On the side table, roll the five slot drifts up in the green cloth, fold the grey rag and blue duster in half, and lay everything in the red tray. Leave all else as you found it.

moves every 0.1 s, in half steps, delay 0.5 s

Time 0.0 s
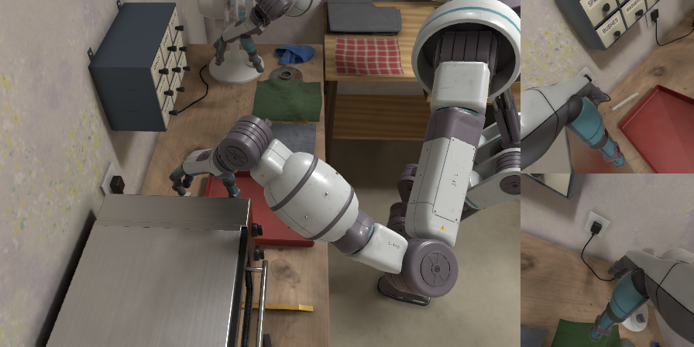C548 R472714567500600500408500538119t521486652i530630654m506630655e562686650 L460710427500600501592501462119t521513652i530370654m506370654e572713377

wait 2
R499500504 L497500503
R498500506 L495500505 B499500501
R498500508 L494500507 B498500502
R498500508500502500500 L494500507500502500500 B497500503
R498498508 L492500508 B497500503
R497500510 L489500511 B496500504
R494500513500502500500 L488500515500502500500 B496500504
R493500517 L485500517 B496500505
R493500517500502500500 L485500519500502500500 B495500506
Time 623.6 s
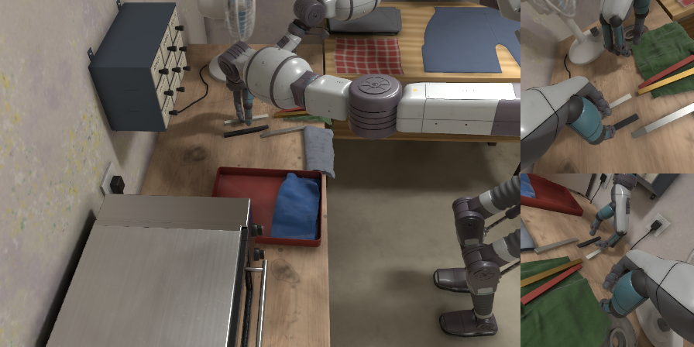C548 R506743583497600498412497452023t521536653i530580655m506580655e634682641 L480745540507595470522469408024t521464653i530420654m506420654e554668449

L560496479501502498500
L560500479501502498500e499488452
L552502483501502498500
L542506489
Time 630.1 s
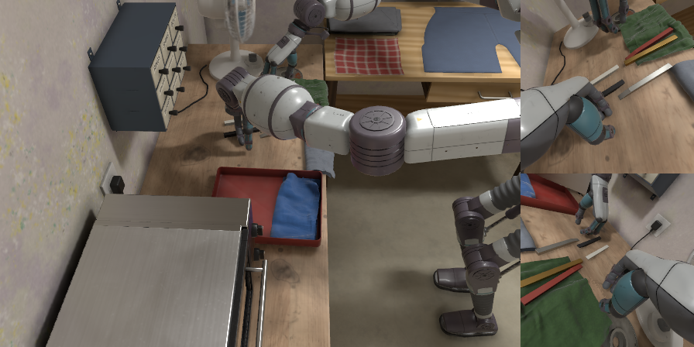C548 R506744583497600498412497452023t521536653i530580655m506580655e634682641 L477751517507595470519469407023t521464653i530421655m506421655e553672430

hold
hold
L504490501
L508482502
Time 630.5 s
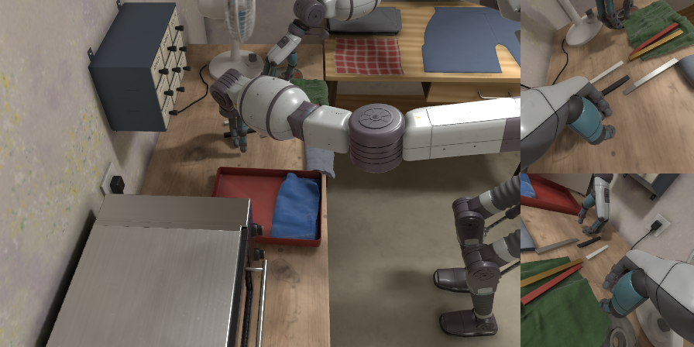C548 R506743583497600498412497452023t521536653i530580655m506580655e634682641 L473752516507595469519469407023t521464653i530421655m506421655e553673432

L513472506
L523470508
L539474517
L554486521e499484466
L562494523e501484465
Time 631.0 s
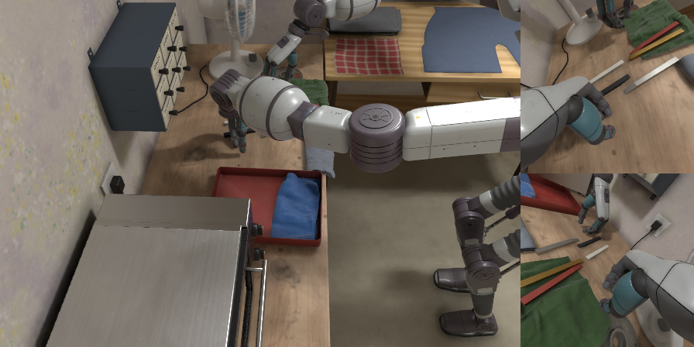C548 R506744583497600498412497452023t521536653i530580655m506580655e634682641 L474750516507595469519469407023t521464653i530421655m506421655e553672431

L564496524
L562496525
L562498525
L562498525
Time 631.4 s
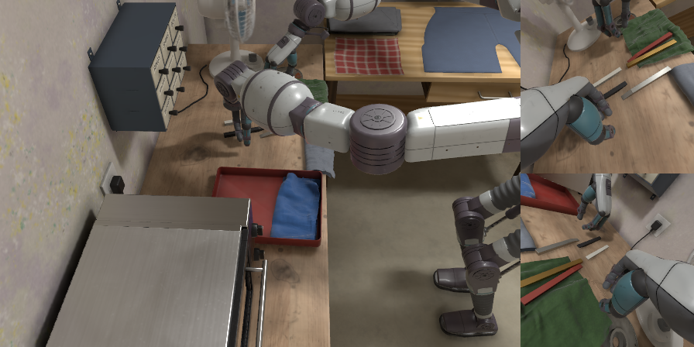C548 R506744583497600498412497452023t521536653i530580655m506580655e634683641 L480745518506595469519469407023t521464653i530421655m506421655e553668425

L562502523e499490487
L553510519500500500500
L539516515
L526518509
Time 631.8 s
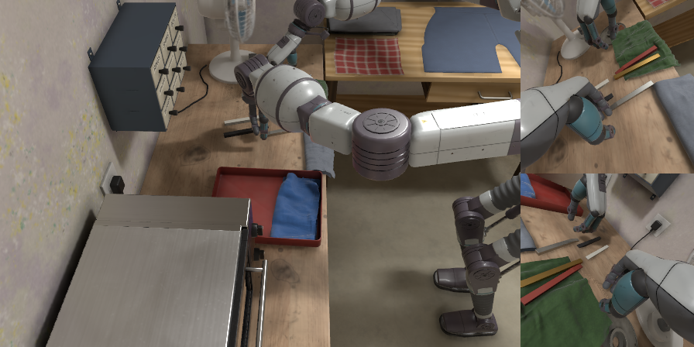C548 R506744583497600498412497452023t521536653i530580655m506580655e634682641 L493744523506595469519469407023t521464653i530421655m506421655e553667420

L517518505
L508512502
hold
hold
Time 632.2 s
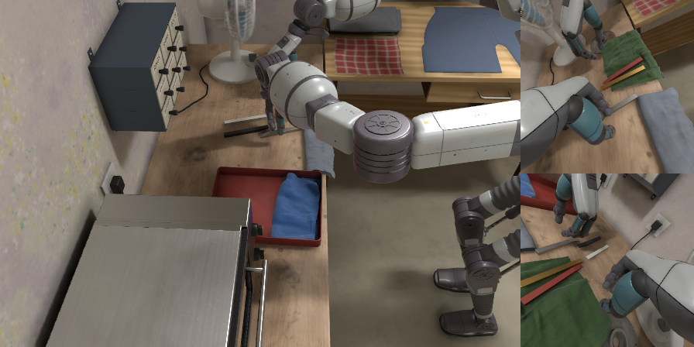C548 R506744583497600498412497452023t521536653i530580655m506580655e634683641 L505745527505595469520469407023t521464653i530421655m506421655e553666418

hold
hold
L500502500
L501504498
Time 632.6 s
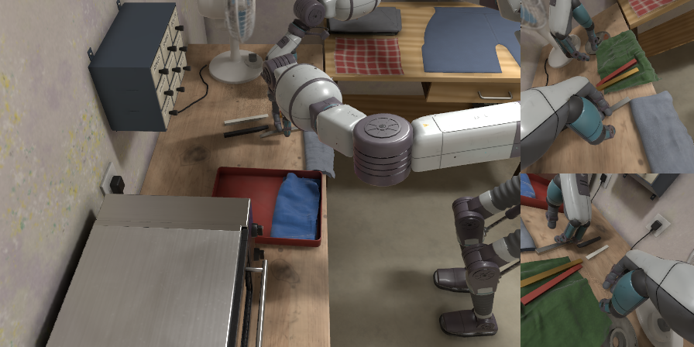C548 R506743583497600498412497452023t521536653i530580655m506580655e634683641 L508748528506595469519469407023t521464653i530421655m506421655e553667417

hold
L501502498
L500504500
hold
L501504498
L501502498
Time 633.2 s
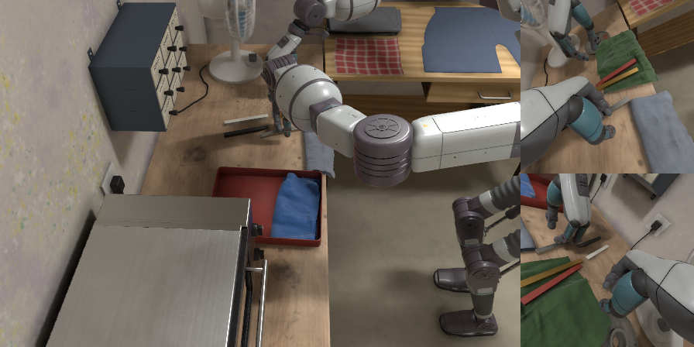C548 R506744583497600498412497452023t521536653i530580655m506580655e634683641 L508749528506595470519469407023t521464653i530421655m506421655e553667417

L501504498
hold
Li500499499
L500504500m500499500
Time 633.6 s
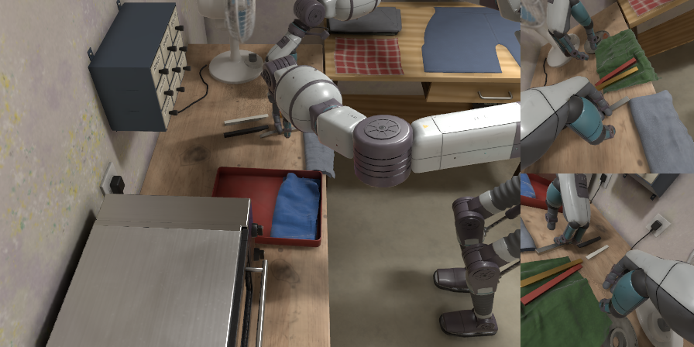C548 R506744583497600498412497452023t521536653i530580655m506580655e634683641 L508749528506595470519469407023t521464653i530421655m506421655e553668417

hold
hold
Li500499501m500498501
hold
hold
